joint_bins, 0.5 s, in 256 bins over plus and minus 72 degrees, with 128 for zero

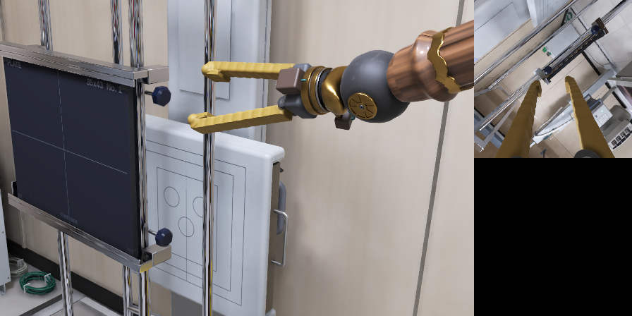R joints -33 -12 128 -28 -15 -33, 607 422 1365, 75 62 -21, -47 28 -83, 70. Camera -338 512 1584, 94 -14 -33, -14 -99 3

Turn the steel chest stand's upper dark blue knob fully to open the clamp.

135 143 129 132 96 150 128
